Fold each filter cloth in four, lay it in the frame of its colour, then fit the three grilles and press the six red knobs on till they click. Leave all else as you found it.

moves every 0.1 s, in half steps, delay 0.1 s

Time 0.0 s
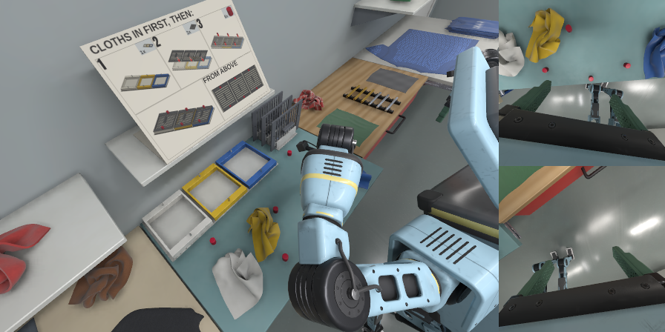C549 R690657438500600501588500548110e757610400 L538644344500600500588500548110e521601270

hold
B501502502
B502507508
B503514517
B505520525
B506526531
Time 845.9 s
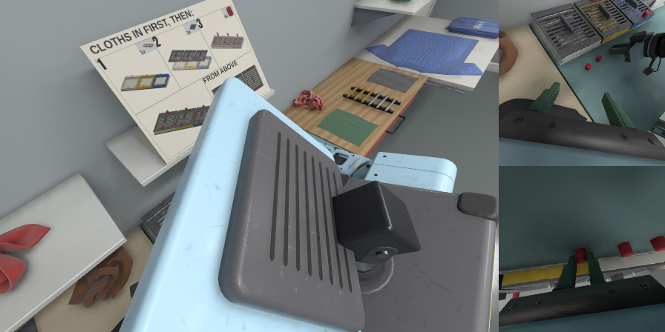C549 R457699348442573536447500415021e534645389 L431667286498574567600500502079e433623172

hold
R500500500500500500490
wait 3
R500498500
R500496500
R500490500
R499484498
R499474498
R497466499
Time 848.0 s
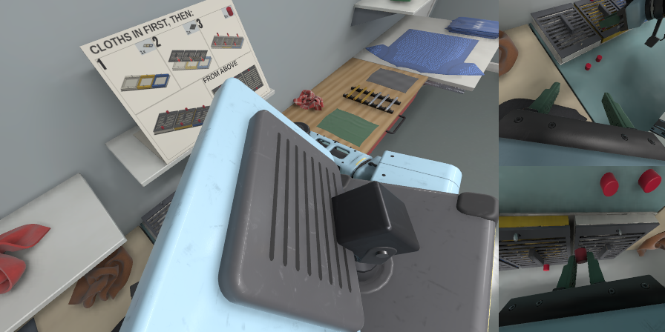C549 R434678354439573530455500410021e525630388 L431667286498574567600500502079e433624172

R429498526501490502500
R427500527501490502500
R430502527500492500500
R433502525500492500500
R440506521
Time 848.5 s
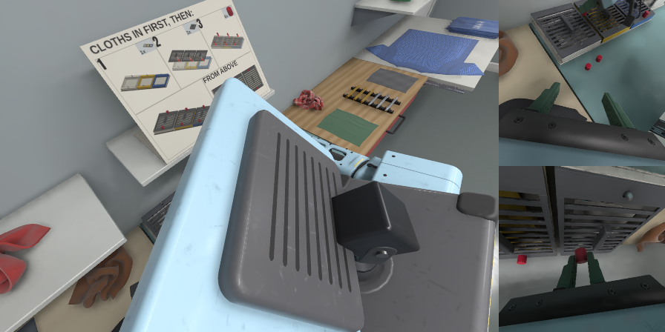C549 R415678362437573525463500407021e517629382 L431667286498574567600500502079e433624172

R450508517499496503500
R456510513501496502500
R461512510
R463512509500498500500
R465512508
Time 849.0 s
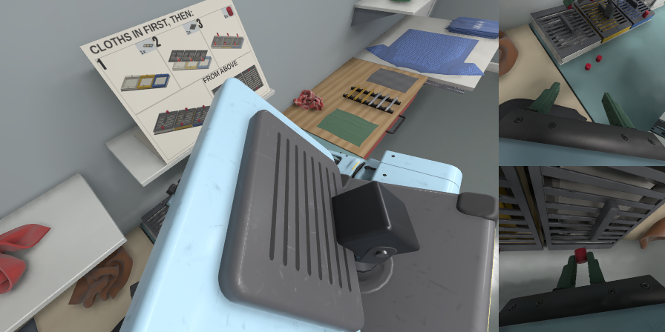C549 R403680366436573523467500406021e512630375 L431667286498574567600500502079e433624172

R468510508
R469510507
R475508506
R483506503
R492502503
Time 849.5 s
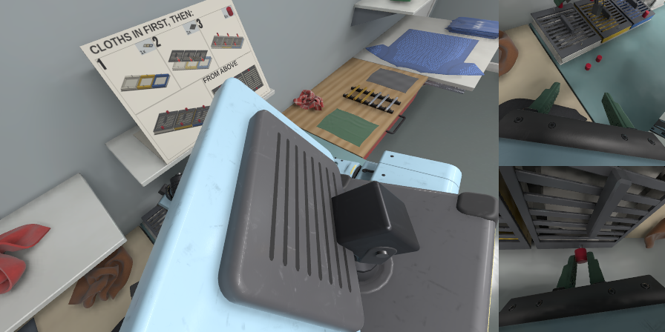C549 R394683368436573522467500406021e505632366 L431667286498574567600500502079e433624172

R497502502
R498500501500498500500
R499500498
hold
hold
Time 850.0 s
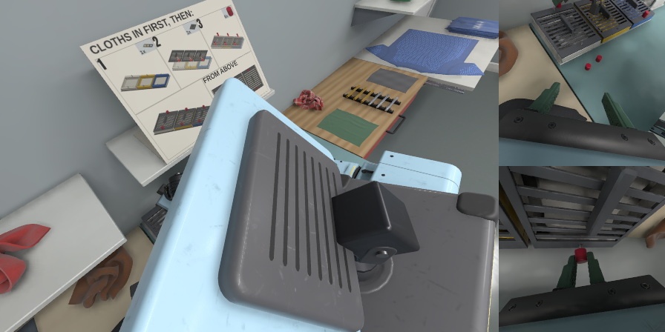C549 R393683368435573522468500405021e505632364 L431667286498574567600500502079e433624172

R500500500
hold
R497500502
R492502503
R488502503500502500500
R485502507
R483502506
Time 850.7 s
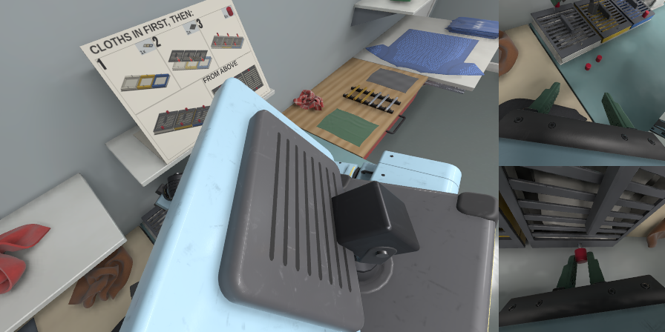C549 R391683369436573522467500405021e503632362 L431667286498574567600500502079e433624172

R484504508
R487504506
R490504504
R494504501
R497504502
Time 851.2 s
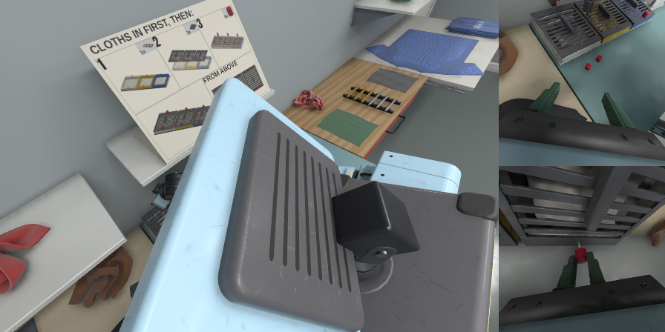C549 R387685370436573522467500406021e499633353 L431667286498574567600500502079e433624172

hold
R500502500
hold
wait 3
R500502500
R500504500
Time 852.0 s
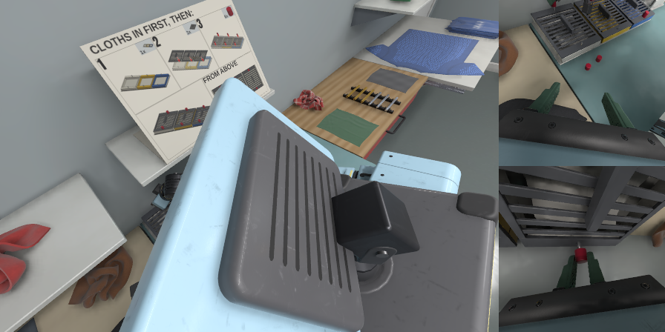C549 R387685370436573523467500406021e499633352 L431667286498574567600500502079e433624172

R500506500
R500506500
R500506500
R500506500
R500506500
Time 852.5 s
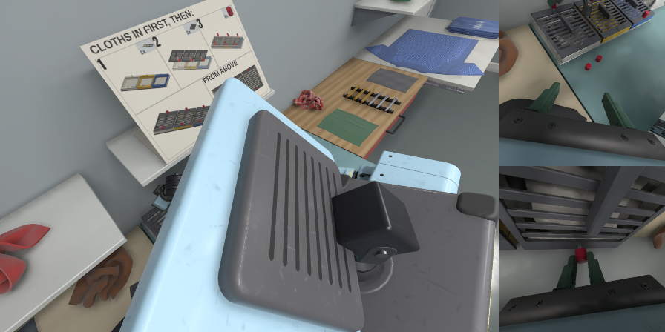C549 R387687370436573522467500406021e498633351 L431667286498574567600500502079e433624172

R499506498501500502500
R499506498
R499506498
R500506500
R499506498
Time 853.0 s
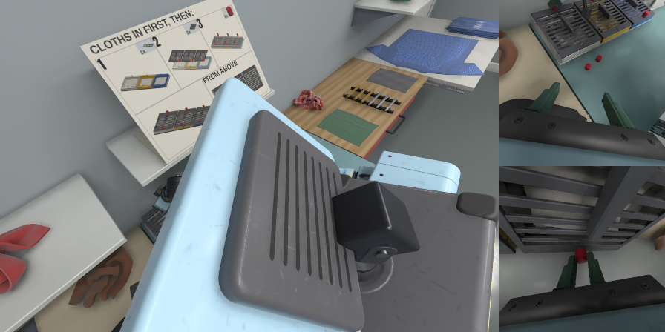C549 R387688370435573523467500406021e498634350 L431667286498574567600500502079e433624172

R499506498
R499506498
R499508498
R499510498
R499510498
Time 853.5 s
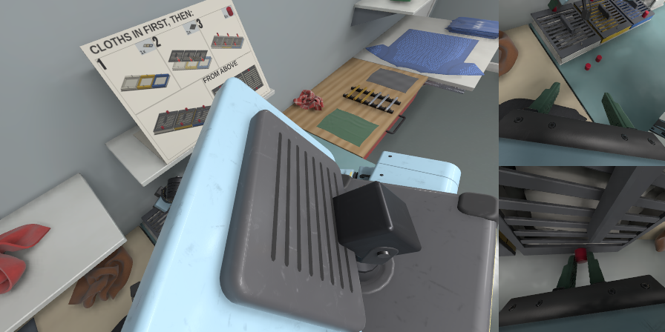C549 R387689370435572523467501406021e498635349 L431667286498574567600500502079e433624172

R497502499
hold
hold
R497500499
hold
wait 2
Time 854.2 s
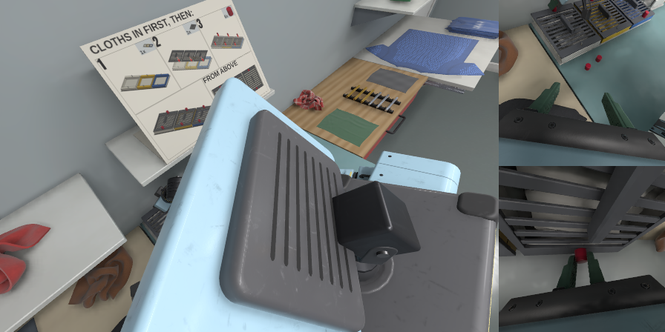C549 R387689370436573523467501406021e498635349 L431667286498574567600500502079e433624172

R499498498
hold
R499496498
hold
R496494498
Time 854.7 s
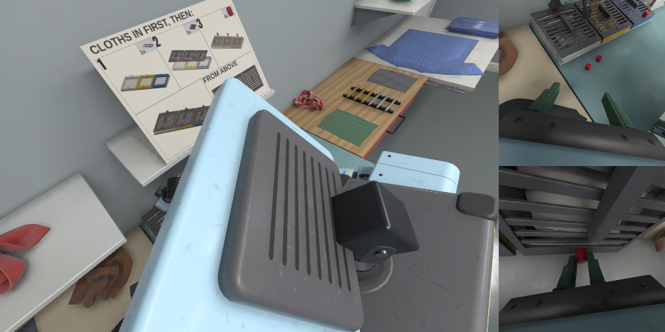C549 R387689370435573523467501406021e498635350 L431667286498574567600500502079e433624172

hold
hold
hold
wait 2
R499496498499500503518
hold
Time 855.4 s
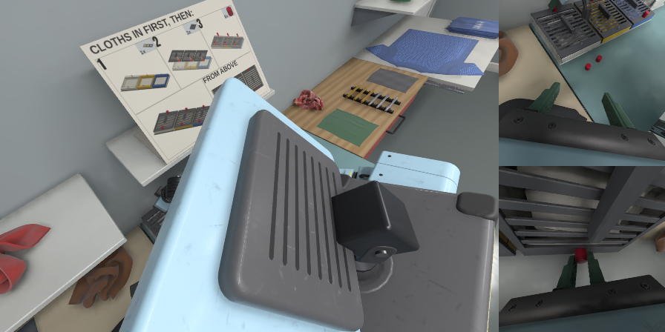C549 R387689370436573523467500406021e498635349 L431667286498574567600500502079e433624172

hold
hold
hold
R498502501
hold
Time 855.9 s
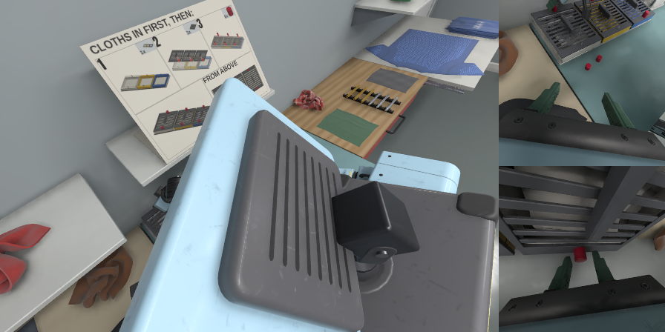C549 R387689370435572523467500406039e498635350 L431667286498574567600500502079e433624172

hold
hold
R503500501
R503498501
R504492500
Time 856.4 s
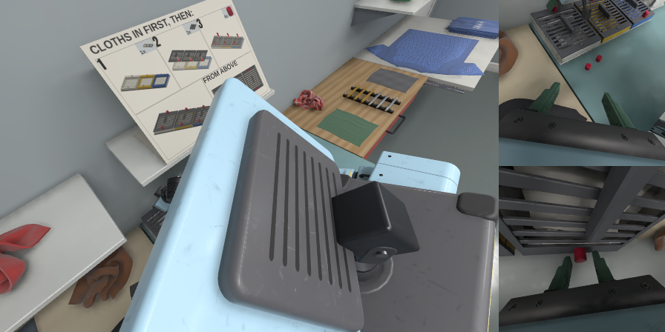C549 R387689370435572523467500406039e499635350 L431667286498574567600500502079e433624172

R508486497501500497504
R517480497
R522474493499500498507
R530474488498500497500
R535474481500500496500
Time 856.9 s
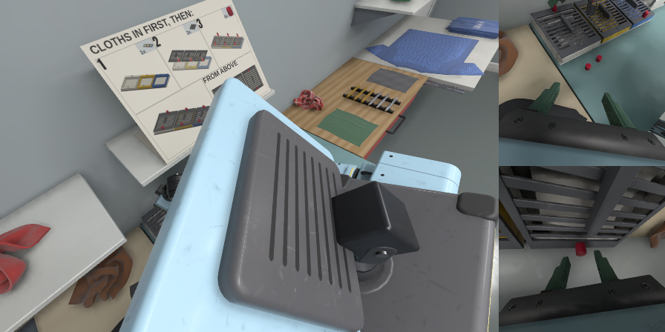C549 R391684369436573523467500406046e502633360 L431667286498574567600500502079e433624172

R545478470499502494500
R552484458496504490500
R556490453495504489500
R558492450495504489503
R558496445494504487500e512488519
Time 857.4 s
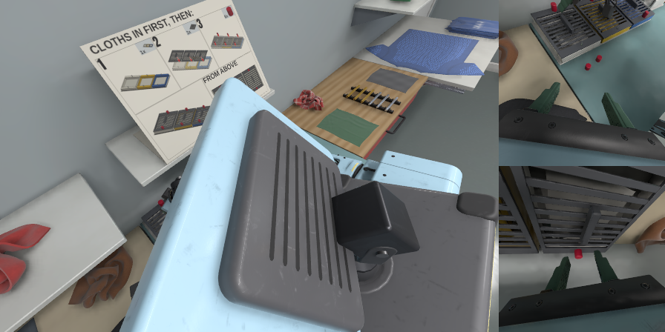C549 R405679359442578523464501407046e509630371 L431667286498574567600500502079e433624172

R556500442493504485500e505488508
R554506438493504485500
R550510433492504484500
R548516433493502481500
R546514434494502483500
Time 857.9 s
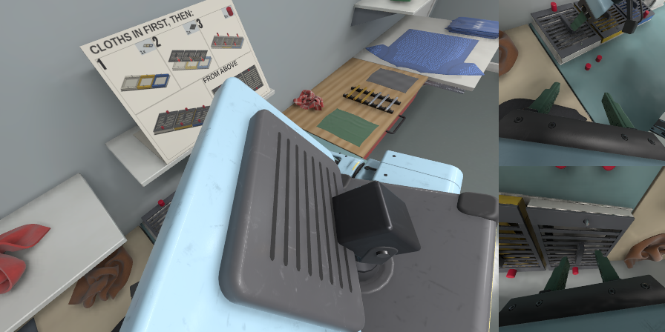C549 R419680342453586520461500408049e510628374 L431667286498574567600500502079e433623172

R543516440493502485500
R541520444493502485500
R536524452495502489500
R530526458496500490500
R526528463497500492500
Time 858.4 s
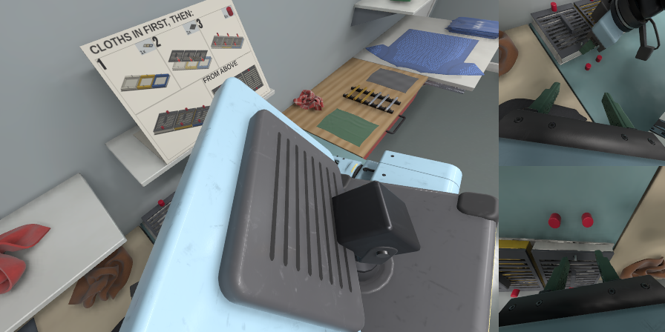C549 R430685327465592516459500409049e508631370 L431667286498574567600500502079e433623172

R522526467499500494500
R517520475497500495500
R513514483498500497500
R508508490
hold
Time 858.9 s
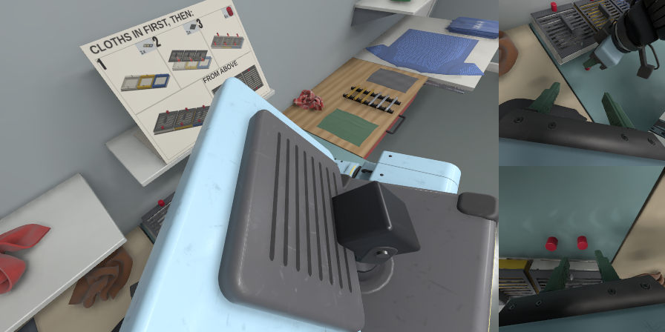C549 R435691320469594514460500409049e507635367 L431667286498574567600500502079e433623172

hold
R500500500
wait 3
R499502498500500500497
R499508498500500500497
R498514497500500500496
R498520497
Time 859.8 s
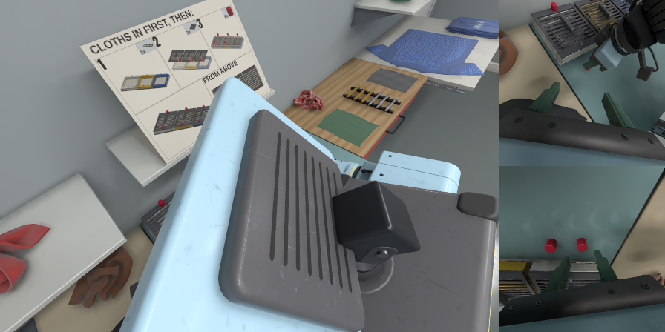C549 R435691320469594514460500409046e507636366 L431667286498574567600500502079e433623172

R498526497
R499528498e501508497
R500526500498500501497
R498518501
R501514502
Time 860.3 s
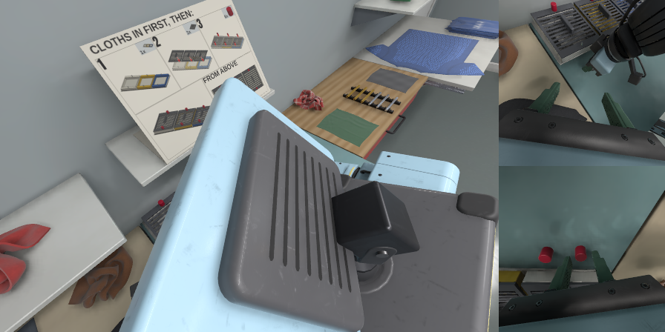C549 R435699319469594513459500409039e507639365 L431667286498574567600500502079e433624172

R500508500
hold
hold
hold
R500500500500500500487
hold
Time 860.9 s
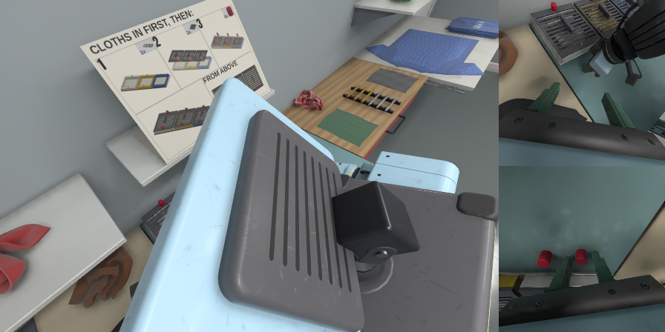C549 R435700319469594513460500409039e507639365 L431667286498574567600500502079e433624172

hold
hold
R500500500500500500487
hold
hold
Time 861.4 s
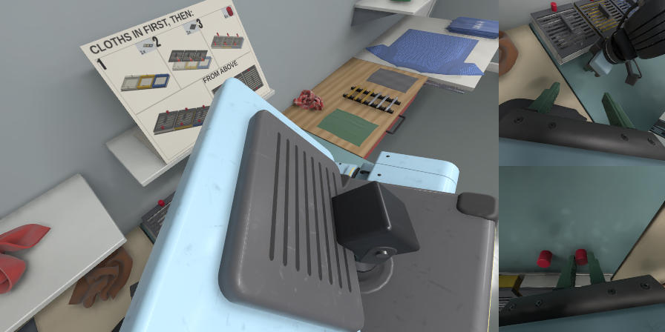C549 R435700319469594513460500409021e507639365 L431667286498574567600500502079e433624172

hold
R500500500500500500490
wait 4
R500496500
R500490500
R498482501
R498472501
R498464504
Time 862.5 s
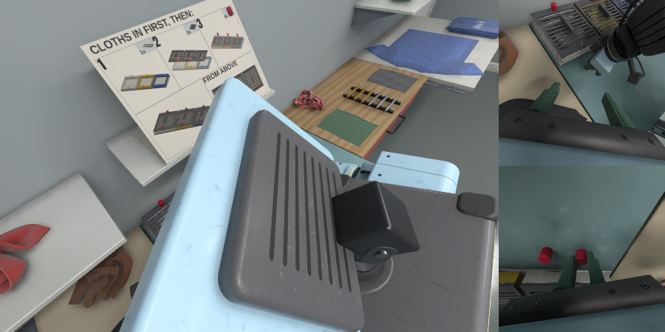C549 R435697319469594513459500409021e507638365 L431667286498574567600500502079e433624172

R495462508
R496462512
R494466520
R489472528
R487478532
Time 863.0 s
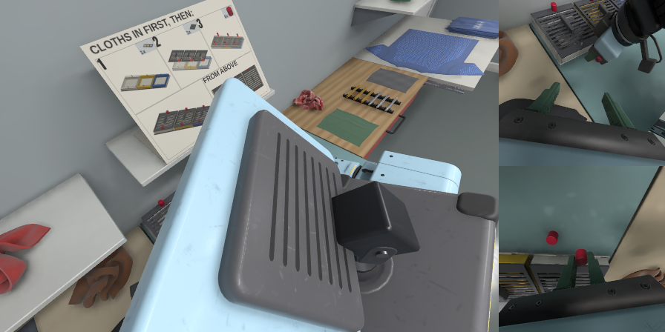C549 R433687324469594513460500409021e507632368 L431667286498574567600500502079e433624172

R487482532
R486490530
R487496529
R489498524
R492500517
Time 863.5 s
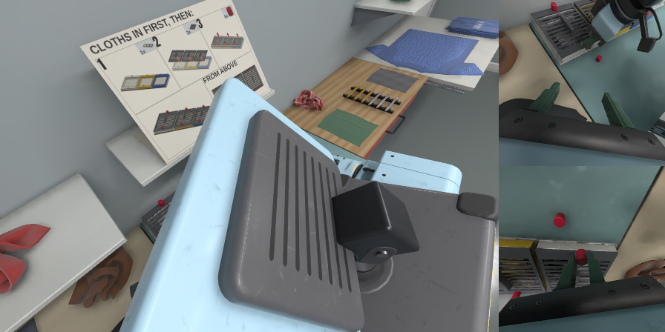C549 R430684332469594513460500409021e508631371 L431667286498574567600500502079e433624172

R496500509
R498500504
hold
hold
hold
hold
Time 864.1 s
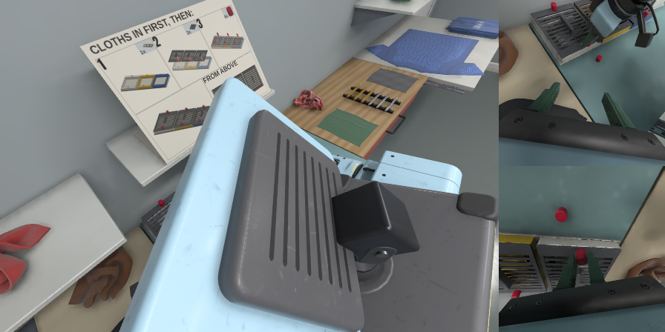C549 R429684333469594513460500409021e509631371 L431667286498574567600500502079e433624172

hold
R497500502
R493502504
R490502506
R488502507
R486502508
R485504510
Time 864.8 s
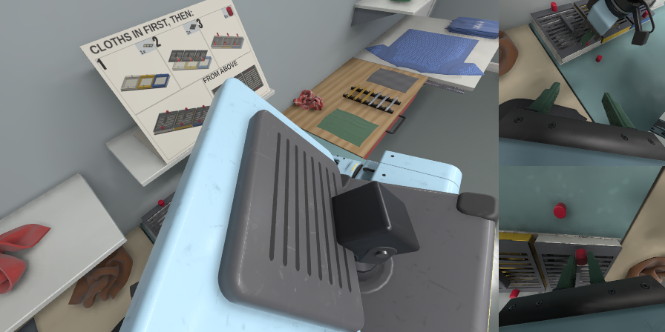C549 R426684334469594513460500409021e508631370 L431667286498574567600500502079e433624172

R487506506
R490506504
R497504502
R498504501
hold
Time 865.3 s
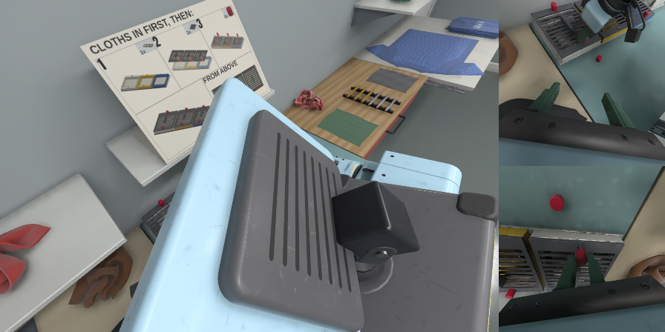C549 R424686336469594513460500409021e507631368 L431667286498574567600500502079e433624172

R500502500
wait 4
R500502500
R500504500
R500506500
R500506500
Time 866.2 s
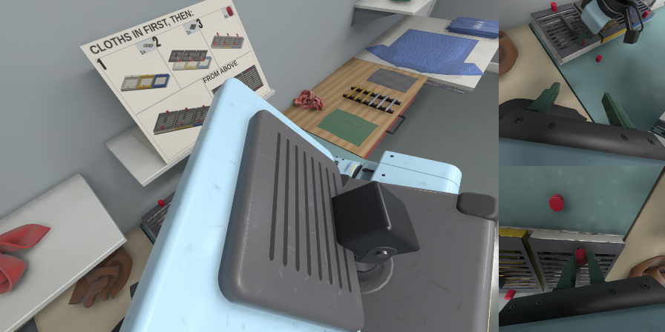C549 R424686336469594513460500409021e507632368 L431667286498574567600500502079e433624172

R500506500
R500506500
R500506500
R500506500
R500506500
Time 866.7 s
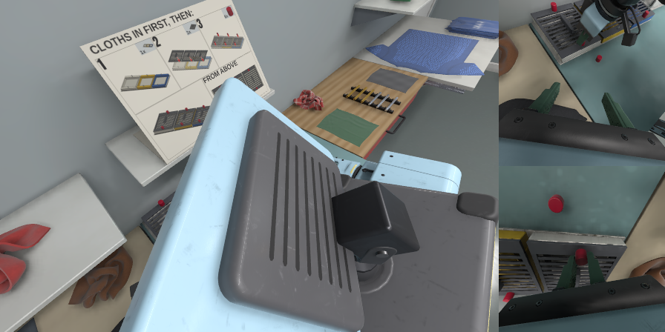C549 R424688336469594514460500409021e507633368 L431667286498574567600500502079e433624172

R500506500
R500506500
R500506500
R500506500
R500508500500502500500
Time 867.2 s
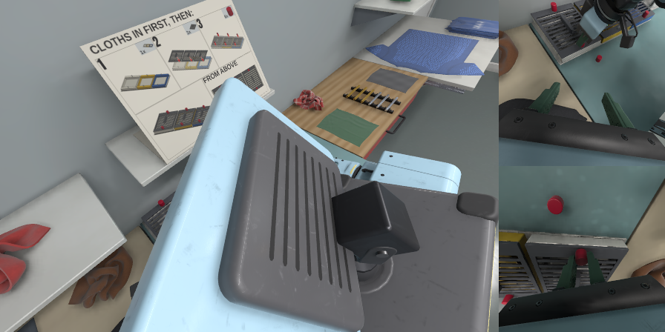C549 R424690336469594514460500409021e507633368 L431667286498574567600500502079e433623172

R500510500
R500510500
R500500500
hold
hold
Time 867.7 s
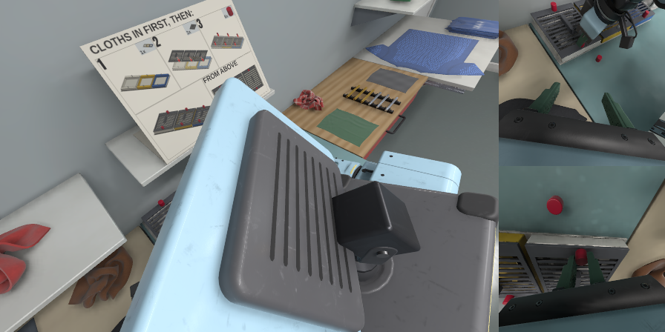C549 R424690336469594514459500409021e507634368 L431667286498574567600500502079e433624172

hold
hold
hold
hold
hold
R500498500
hold
R500496500
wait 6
R500496500500500500517
R500498500
hold
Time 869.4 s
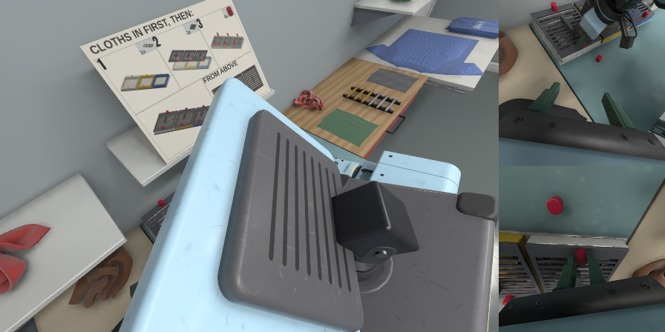C549 R424690336469594514459500409022e507634368 L431667286498574567600500502079e433624172

hold
R500502500
hold
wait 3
R502498499
R502490499
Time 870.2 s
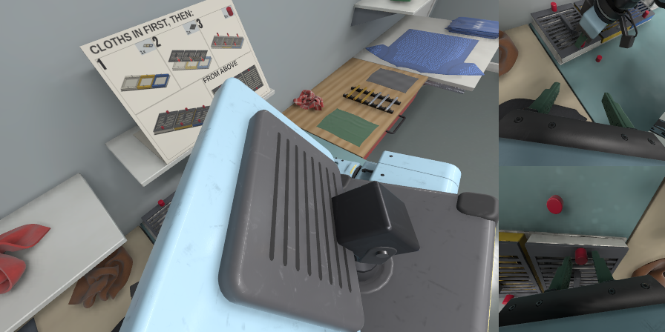C549 R424689336469594514459500409038e507633368 L431667286498574567600500502079e433624172

R504482500500500500506
R510476496
R514474496
R522478493500504500500
R532488494500506500504
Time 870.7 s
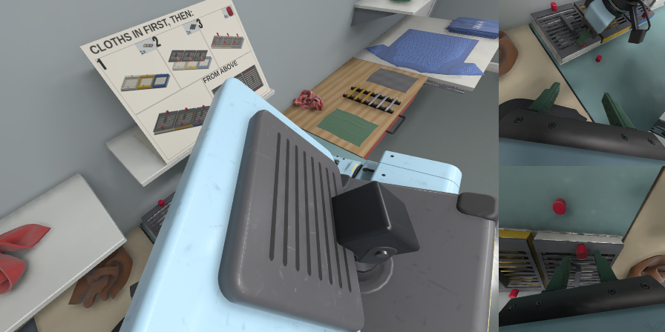C549 R427684335469594514458500409044e508631370 L431667286498574567600500502079e433624172

R541500493500508500500
R545510493500510500500
R542516492500510500500
R541520493500508500500
R536524494500506500500
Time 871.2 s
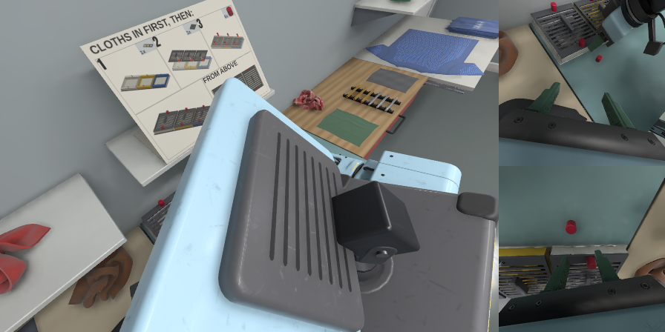C549 R439686333469594517451499413048e513633375 L431667286498574567600500502079e433624172

R532526494502506499503
R526520496501506497500
R515514498
R508508497500502500500
R503504498
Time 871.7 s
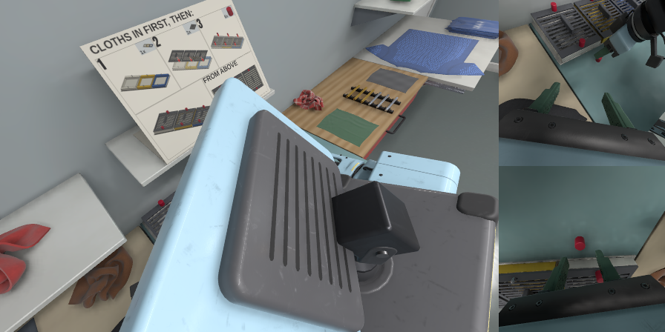C549 R444691332471594518447500415051e515636377 L431667286498574567600500502079e433624172

hold
hold
R500502500
R500502500500500500496
R502508499
R502514499500500500494
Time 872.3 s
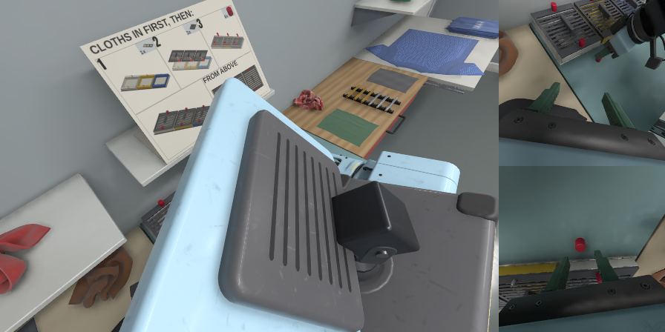C549 R444691332471594518447500415047e515637377 L431667286498574567600500502079e433624172

R502520499
R500524500
R500526500
R500524500500500500497
R500520500
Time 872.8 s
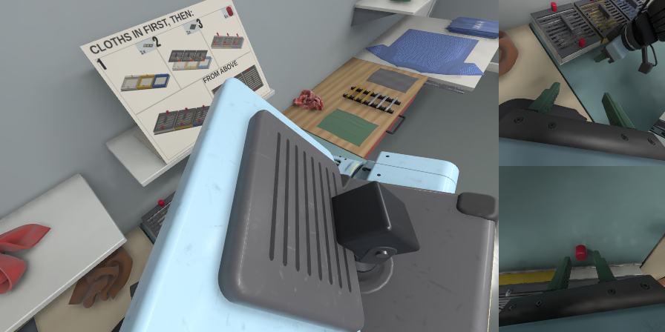C549 R445697332471594518447500415038e515640376 L431667286498574567600500502079e433624172

R500514500
R500508500
hold
hold
hold
R500500500500500500488
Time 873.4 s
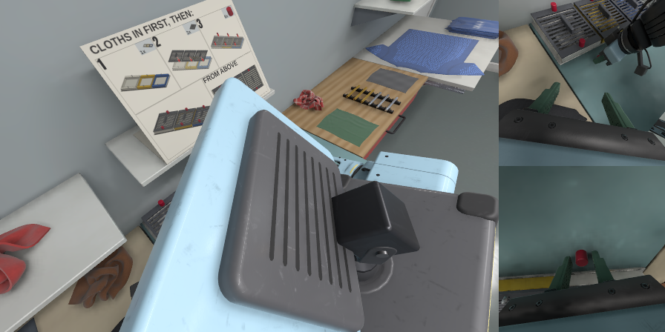C549 R445700332471594518447500415038e516641375 L431667286498574567600500502079e433624172

hold
hold
hold
R500500500500500500487
hold
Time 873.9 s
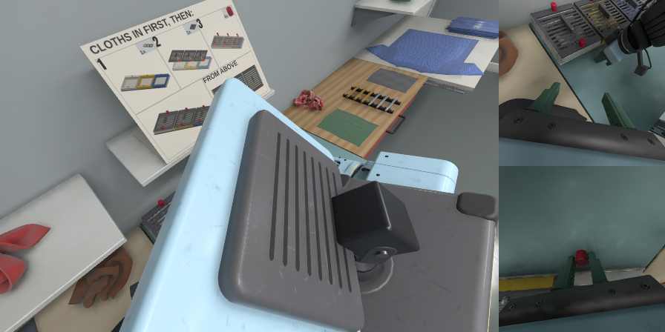C549 R445700332471594518447500415022e516641375 L431667286498574567600500502079e433624172

hold
hold
R500500500500500500490
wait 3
R500498500
R501496502
R501490502
R504482502
R505472504
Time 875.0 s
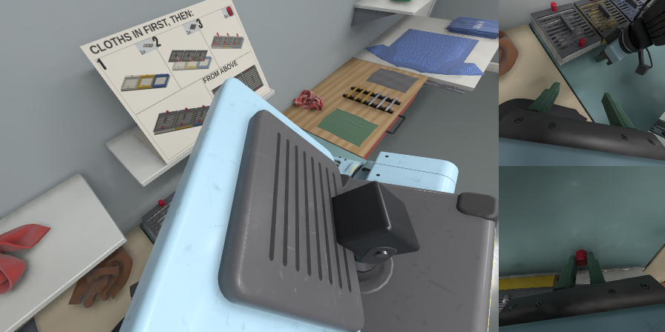C549 R445699332471594518447500415021e516640376 L431667286498574567600500502079e433624172

R505466508
R510466515499500498500
R515468524
R521472537500502500500
R525478548e533480538
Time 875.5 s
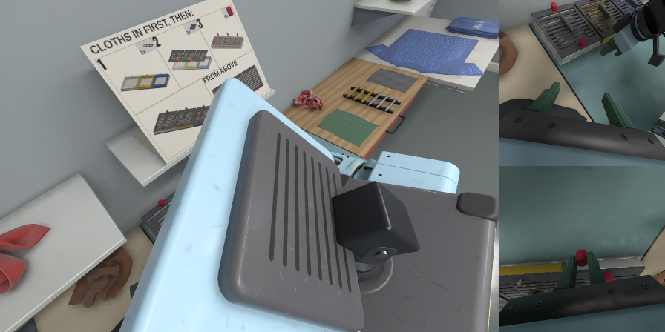C549 R447691335471594518447500415021e518637380 L431667286498574567600500502079e433624172

R529482555500502500500e540480541
R530484556
R529484557499504498500
R527486554
R523492549500502500500
